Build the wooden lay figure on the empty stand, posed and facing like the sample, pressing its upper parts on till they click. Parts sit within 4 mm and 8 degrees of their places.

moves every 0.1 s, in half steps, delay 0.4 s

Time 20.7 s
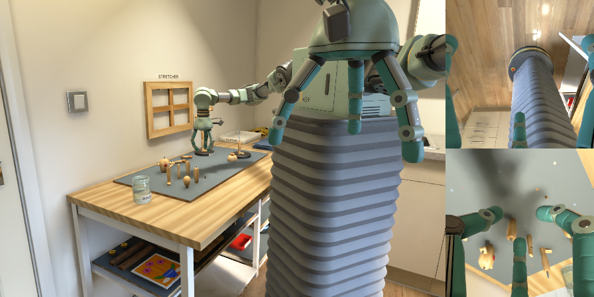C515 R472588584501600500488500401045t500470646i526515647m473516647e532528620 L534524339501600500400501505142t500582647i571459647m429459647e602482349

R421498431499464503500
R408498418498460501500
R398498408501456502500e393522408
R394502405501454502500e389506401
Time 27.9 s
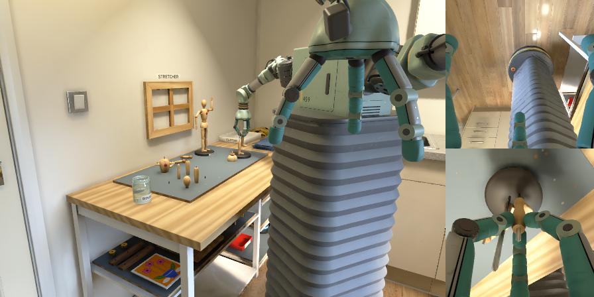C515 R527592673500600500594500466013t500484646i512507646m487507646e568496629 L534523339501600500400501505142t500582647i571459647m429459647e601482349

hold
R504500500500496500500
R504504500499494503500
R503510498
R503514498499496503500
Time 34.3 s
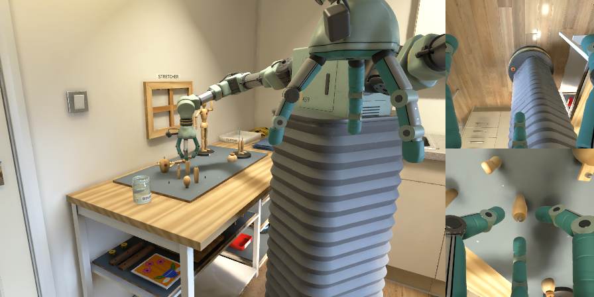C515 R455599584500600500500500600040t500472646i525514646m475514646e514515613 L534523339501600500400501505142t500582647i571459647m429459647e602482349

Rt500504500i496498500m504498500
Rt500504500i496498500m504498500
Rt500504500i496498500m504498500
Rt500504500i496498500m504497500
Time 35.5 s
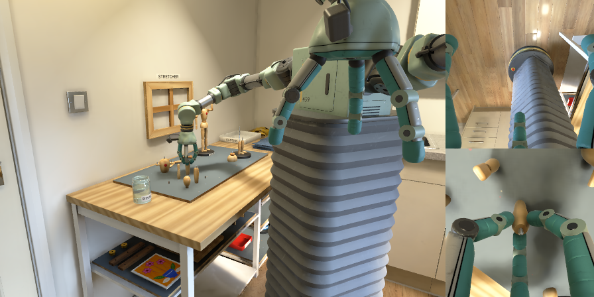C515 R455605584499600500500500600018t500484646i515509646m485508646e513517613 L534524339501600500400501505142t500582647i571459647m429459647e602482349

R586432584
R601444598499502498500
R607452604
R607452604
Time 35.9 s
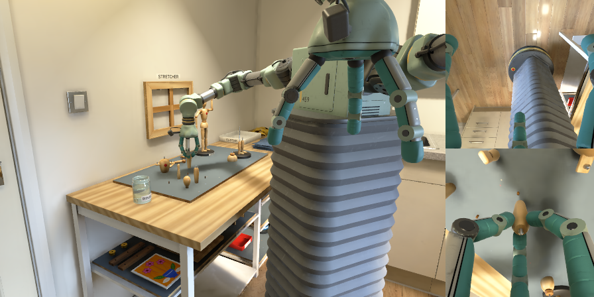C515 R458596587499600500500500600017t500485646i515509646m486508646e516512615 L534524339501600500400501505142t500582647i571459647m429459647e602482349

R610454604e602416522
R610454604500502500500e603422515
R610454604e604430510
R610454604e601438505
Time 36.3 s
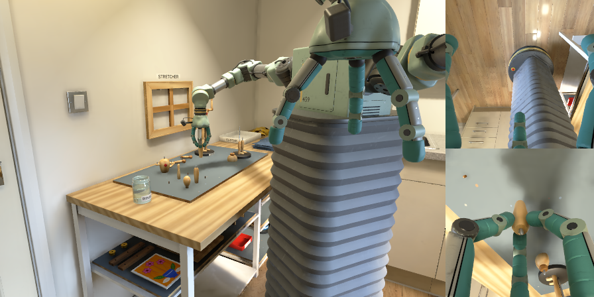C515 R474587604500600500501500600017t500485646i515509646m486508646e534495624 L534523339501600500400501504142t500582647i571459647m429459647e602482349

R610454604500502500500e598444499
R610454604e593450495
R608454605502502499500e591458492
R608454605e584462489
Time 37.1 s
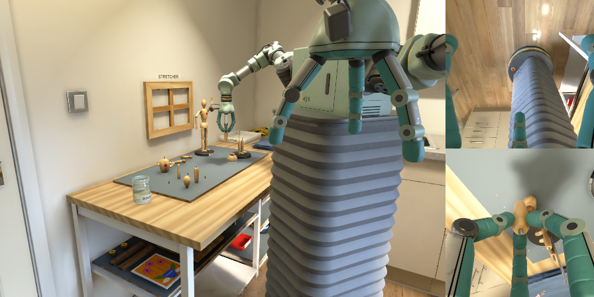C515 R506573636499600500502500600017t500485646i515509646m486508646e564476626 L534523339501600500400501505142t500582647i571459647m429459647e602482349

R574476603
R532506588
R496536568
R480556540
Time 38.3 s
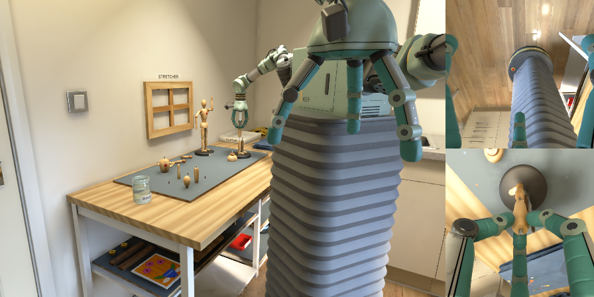C515 R523576666500600500504500600017t500485646i515509646m486508646e570482627 L534523339501600500400501505142t500582647i571459647m429459647e601482349

hold
R502500499
R502504499501502502500
R501510497
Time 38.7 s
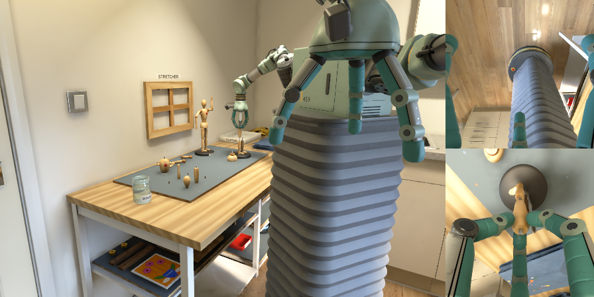C515 R522576666500600500504500600017t500485646i515509646m486508646e570482627 L534523339501600500400501505142t500582647i571459647m429459647e601482349

R502514499
R502518499
R503520501
R502522499
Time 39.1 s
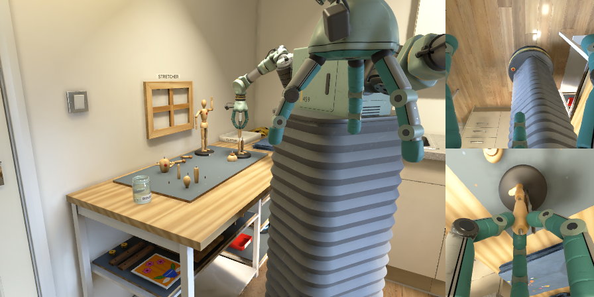C515 R522577666499600500504500600017t500485646i515509646m486508646e570482627 L534523339501600500400501505142t500582647i571459647m429459647e601482349

R502522499
R503516498
hold
hold
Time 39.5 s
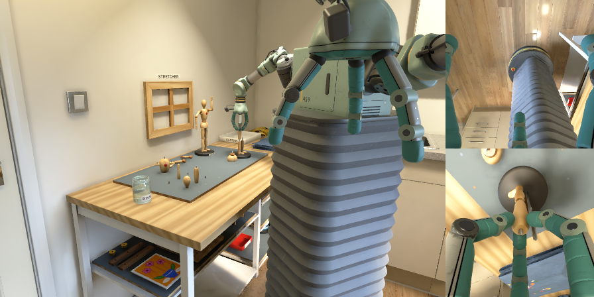C515 R522580666499600501504500600017t500485646i515509646m486508646e569484628 L534523339501600500400501505142t500582647i571459647m429459647e601482349

hold
hold
hold
hold
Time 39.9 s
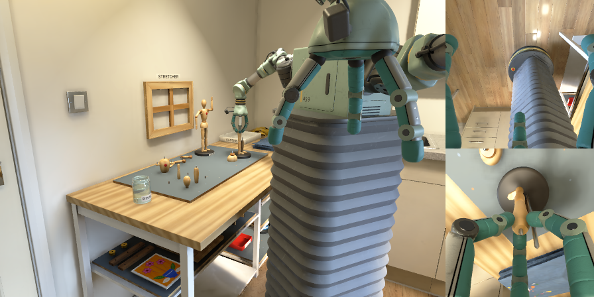C515 R522582665499600501504500600017t500485646i515509646m486508646e569485628 L534523339501600500400501505142t500582647i571459647m429459647e601482349

R503500501
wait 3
Rt500504498i494496497m507497497
R503502501t500499500i499500500m501500500
Rt500499500i501501500m499501500
R503498501t500498500i502502500m498501500
R502482499t500497500i503502500m497502500
R502456499t500491500i507504500m492504500e511480496
R501422497t500486500i511506500m488507500e522462489
R496398489501504502500
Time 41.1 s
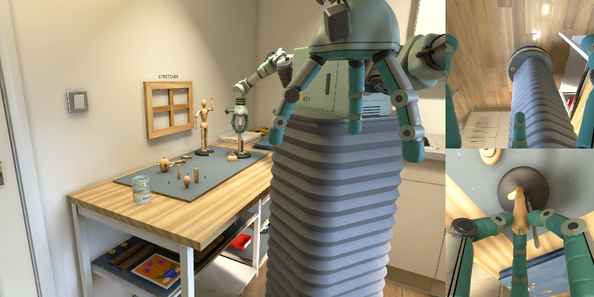C515 R522583665499600501504499600020t500483646i516510646m485509646e569486628 L534524339501600500400501505142t500582647i571459647m429459647e601482349

R481412458500520500500
R462444422500538500500
R447482392498552501500
R437508379498560501500
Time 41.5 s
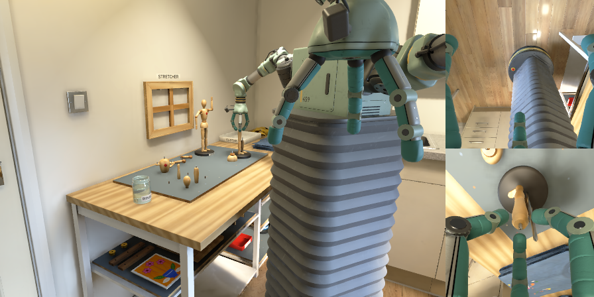C515 R522578665499600500504500600036t500474646i522514646m478513646e570483627 L534523339501600500400501505142t500582647i571459647m429459647e601482349

R435522373498562501500
R434530372498564501500e457500502
R435532369498564501500e452510506
R435532369498566501500e444520508
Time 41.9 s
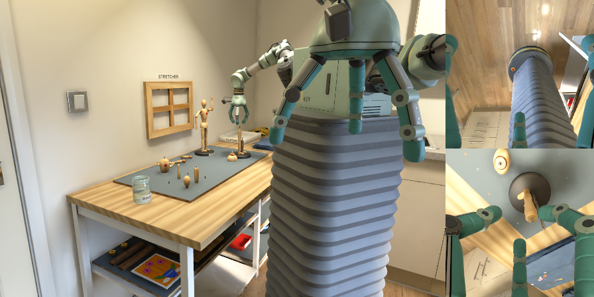C515 R518568657499600501519499598049t500468646i528517646m472516646e572475625 L534523339501600500400501504142t500582647i571459647m429459647e601482349

R435530369498566501500e437526508
R435530369498566501500e430534507
R435530369498566501500e421542505
R435530369500566500500e417556506
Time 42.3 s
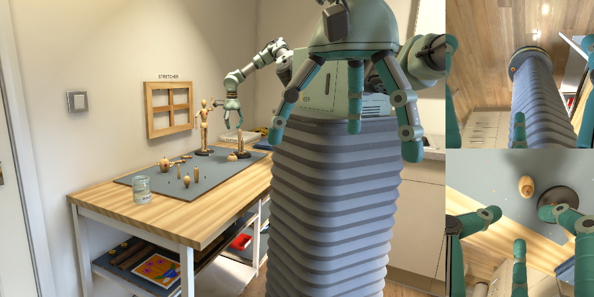C515 R507572635499600501553500585049t500468646i528517646m472516646e564474625 L534524339501600500400501505142t500582647i571459647m429459647e601482349

R436530370498566501500
R436530370498566501500
R434530372498564501500
R433530370498564501500
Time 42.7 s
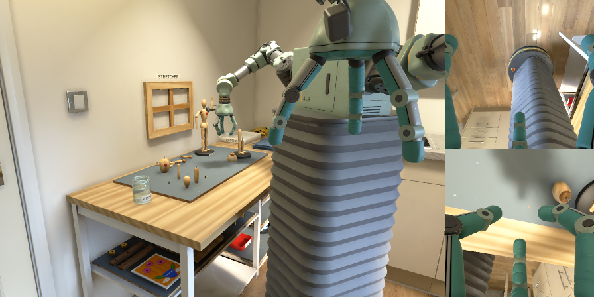C515 R497577615500600500578500562049t500468646i528517646m472516646e553480626 L534524339501600500400501505142t500582647i571459647m429459647e602482349

R433532370500564500500
R433532370500566500500
R435530369500566500500
R436530370498566501500
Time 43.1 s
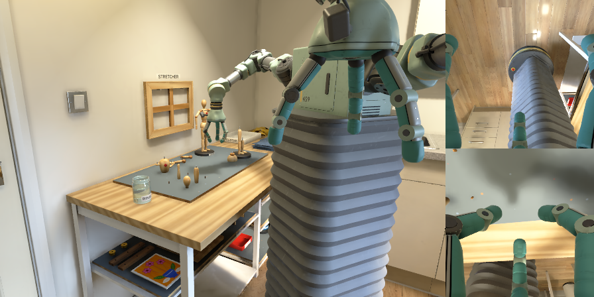C515 R487582595500600500594500533049t500468646i528517646m472516646e539491625 L534523339501600500400501505142t500582647i571459647m429459647e602482349

R439536376498562501500
R445542389498556501500
R459548417500542500500
R476550449
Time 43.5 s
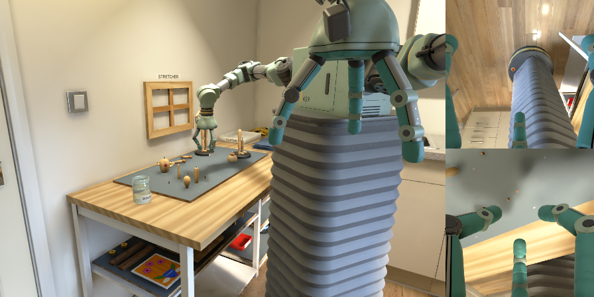C515 R477588575500600500600500500049t500468646i528517646m472516646e523505619 L534524339501600500400501505142t500582647i571459647m429459647e602482349

R491538477501512502500
hold
R502508499
hold
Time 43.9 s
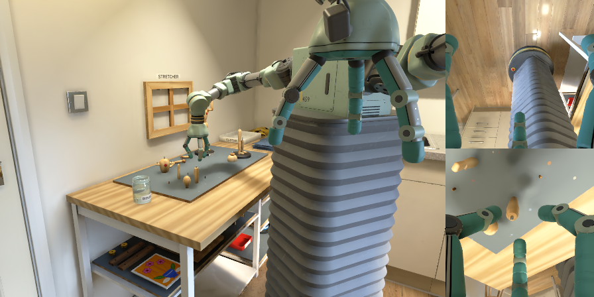C515 R469594558500600500596500472049t500468646i528517646m472516646e511517611 L534524339501600500400501505142t500582647i571459647m429459647e602482349

hold
hold
hold
hold
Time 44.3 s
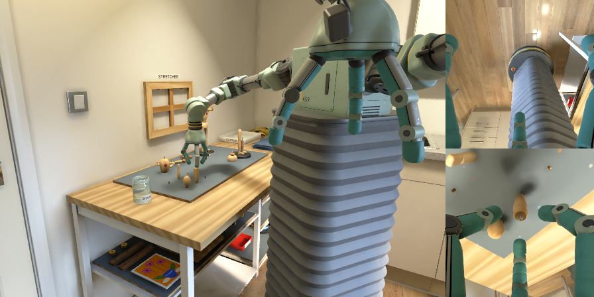C515 R468598557499600500595500469049t500468646i528517646m472516646e510519610 L534523339501600500400501505142t500582647i571459647m429459647e602482349

hold
R501496502
hold
hold
hold
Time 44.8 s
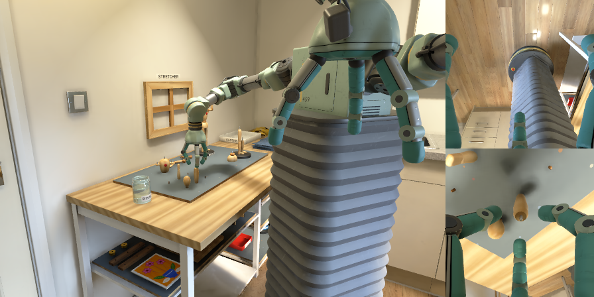C515 R468598557499600500595501469049t500468646i528517646m472516646e510519610 L534524339501600500400501505142t500582647i571459647m429459647e602482349

hold
R503506501t500503500i497498500m504498500
R504516500499500498500
R504528500t500503501
R503536501t500503501i497498501m504498501
R503534501t500504500i497498500m504498500
R503528501t500505500i496498500m504497500
Rt500505500i496497500m505497500
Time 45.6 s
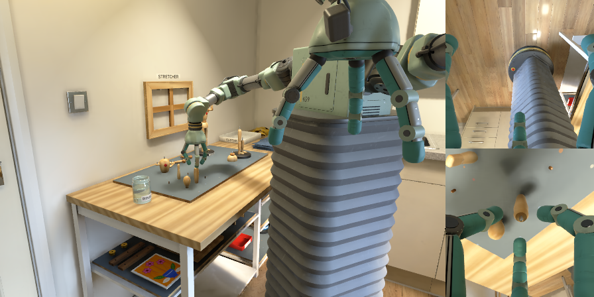C515 R468599557500600500595500469044t500470646i526516646m474515646e510519610 L534524339501600500400501505142t500582647i571459647m429459647e602482349

Rt500505500i496498500
Rt500505500i496498500m505497500
Rt500505500i496498500m505497500
Rt500505500i496497500m505497500
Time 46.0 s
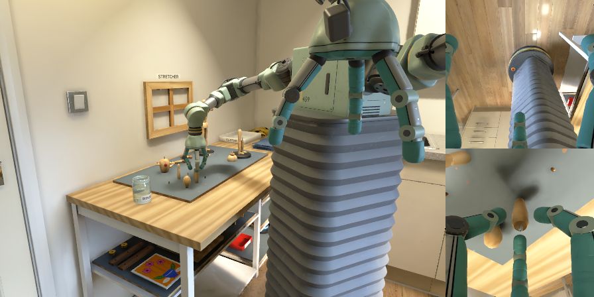C515 R468604556500600499595499469036t500474646i523514646m478513647e510522609 L534524339501600500400501505142t500582647i571459647m429459647e602482349

Rt500505500i496497500m505497500
Rt500505500i496497500m505497500
R501494502t500502499i497499499m504498498
R503478501t500506497i492496496m509495495
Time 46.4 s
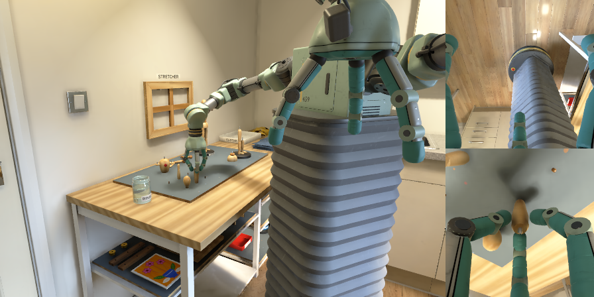C515 R468605556500600500595500469022t500482647i518511647m484509647e510522609 L534524339501600500400501505142t500582647i571459647m429459647e602482349

R505456504t500510495i487493493m513492492
R519432519t500511494i486492492m514492491
R536418541
R563424570500502500500t500510495
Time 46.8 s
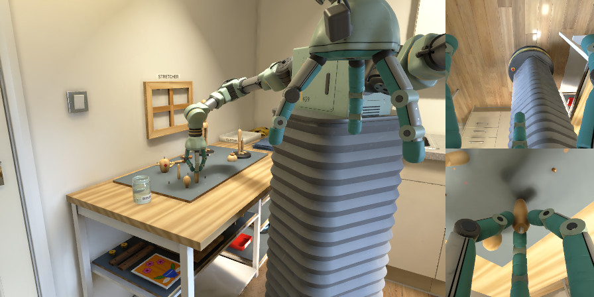C515 R468605556500600500595500469018t500484647i516509647m486508648e510522609 L534524339501600500400501505142t500582647i571459647m429459647e602482349

R584438592m513492492
R596452605
R602458611
R603460613e614392541
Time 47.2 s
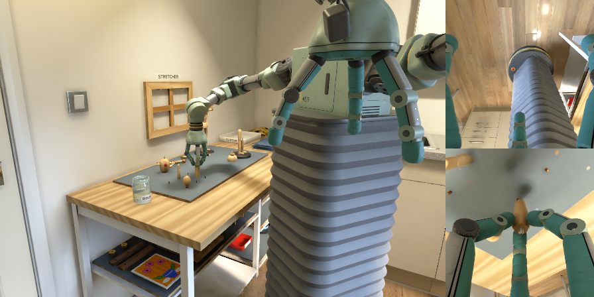C515 R470597559500600499595500469016t500485646i515509646m487507646e512517612 L534524339501600500400501505142t500582647i571459647m429459647e602482349

R603462613500502500500
R601462614
R602462616
R597462619
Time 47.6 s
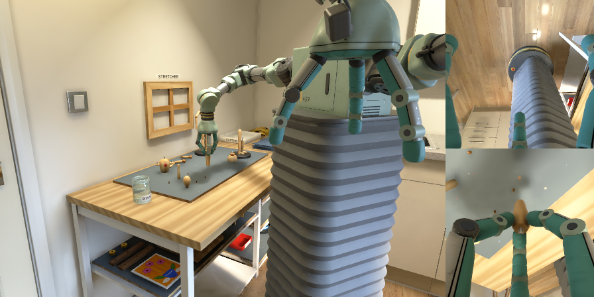C515 R482589573500600499595500468016t500485646i515509646m487507646e526502621 L534523339501600500400501504142t500582647i571459647m429459647e602482349

R594460621502502499500
R587460625e608430489
R583460630
R576462634500502500500
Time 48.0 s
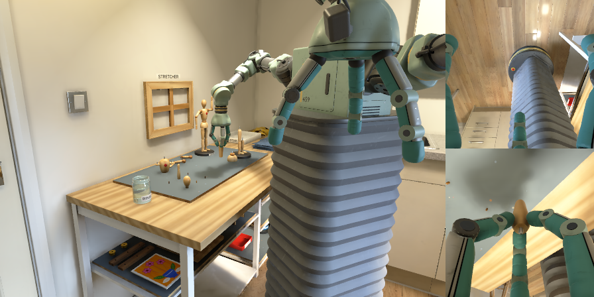C515 R497584591500600500595500468016t500485646i515509646m487507646e545485626 L534524339501600500400501505142t500582647i571459647m429459647e602482349

R571462637
R566462640
R563462639
R561462641500502500500e550500493
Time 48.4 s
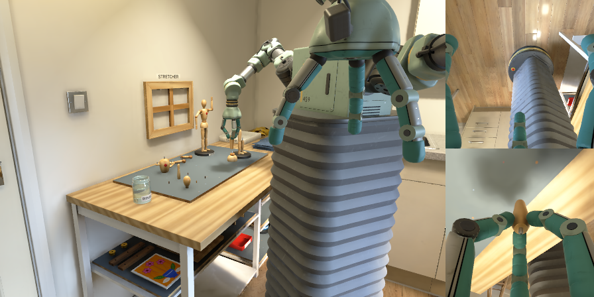C515 R510578610500600500594500467016t500485646i515509646m487507646e562473625 L534523339501600500400501505142t500582647i571459647m429459647e602482349

R560462642e540508497
R560462642e531514500
R557464641e516520504
R546470638
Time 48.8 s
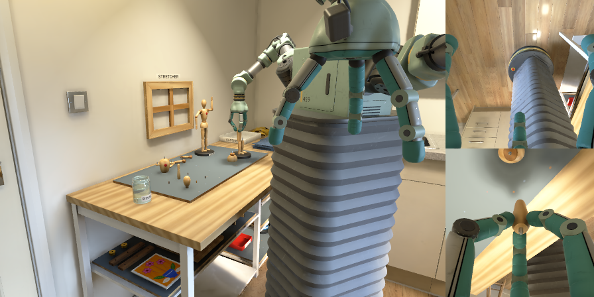C515 R521572634500600500594500466016t500485646i515509646m487507646e575468622 L534523339501600500400501505142t500582647i571459647m429459647e601482349

R528484628
R499512603502500499500
R477540574
R473558544
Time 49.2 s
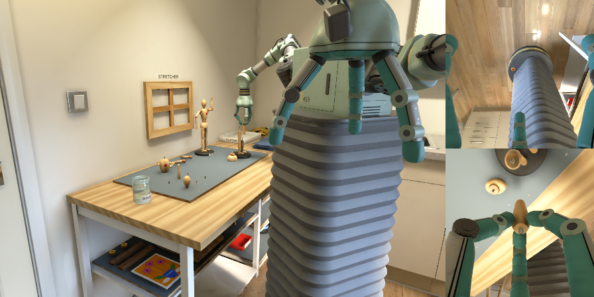C515 R529567656500600499594500465016t500485646i515509646m487507646e579471623 L534523339501600500400501505142t500582647i571459647m429459647e601482349

R481560523
R494544509
hold
hold
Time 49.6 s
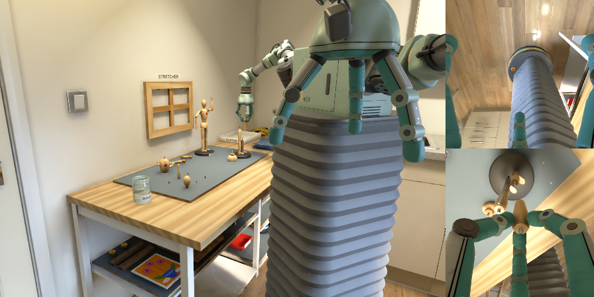C515 R529569671500600499594499465016t500485646i515509646m487507646e571480627 L534523339501600500400501505142t500582647i571459647m429459647e601482349

hold
R502498499i488492493m513493493
hold
hold
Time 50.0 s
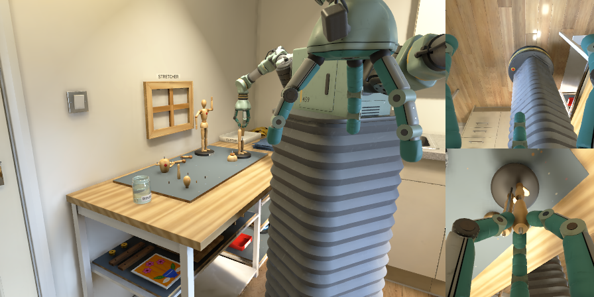C515 R527576673501600500594499465016t500485646i515509646m487507646e569483628 L534523339501600500400501505142t500582647i571459647m429459647e601482349

R502498499
R501502497501498502500
R500506496
R501512497
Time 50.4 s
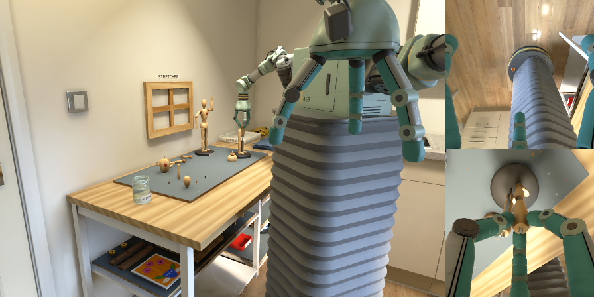C515 R527576673501600500594499465016t500485646i515509646m487507646e568484628 L534523339501600500400501505142t500582647i571459647m429459647e601482349

R501516497
R502520499
R503522501
R503522501
